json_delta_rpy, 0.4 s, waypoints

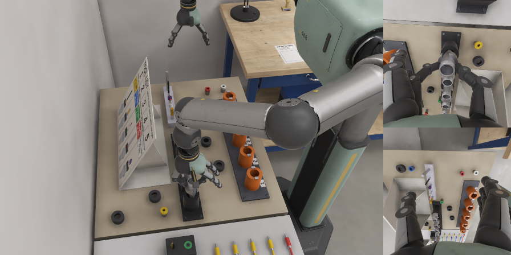R 419 -409 1134, 0 1 -100, -100 1 0, 126, tips 0 -75 145, 23 74 147, 0 74 147, -23 74 147. L 549 170 1013, -7 1 -100, 99 -13 -7, 24, tips 0 22 144, 23 -83 143, 0 -20 145, -23 -82 143. Base. Camera 707 760 1951, -17 -65 -74, -97 24 1

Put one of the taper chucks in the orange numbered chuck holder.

{"right": {"position": {"x": -0.5, "y": -0.2, "z": 0.1}, "thumb": {"thumb_x": 0.0, "thumb_y": 0.1, "thumb_z": 0.0}, "index": {"index_x": 0.0, "index_y": -0.1, "index_z": 0.0}}, "left": {"position": {"x": -14.6, "y": -8.8, "z": 63.6}, "rotation": {"roll": 0.0, "pitch": -0.1, "yaw": -1.1}, "grip": 0.08, "thumb": {"thumb_x": 0.0, "thumb_y": -23.9, "thumb_z": -10.0}, "index": {"index_x": 0.0, "index_y": 3.6, "index_z": 1.9}, "middle": {"middle_x": 0.0, "middle_y": 34.4, "middle_z": -18.1}, "ring": {"ring_x": 0.0, "ring_y": 4.1, "ring_z": 1.2}}, "base": {"forward": 0.0, "left": 0.1, "turn_left": 0.0}}
